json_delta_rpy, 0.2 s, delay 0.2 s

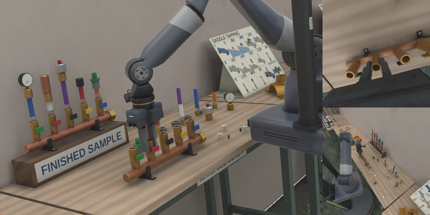R 266 472 87, 0 0 -100, 23 -97 0, 25. Base. Camera -971 1297 562, 79 -57 -24, -60 -79 -13

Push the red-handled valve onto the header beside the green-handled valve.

{"arm": {"position": {"x": -0.9, "y": -0.4, "z": -3.2}, "grip": 0.00}}
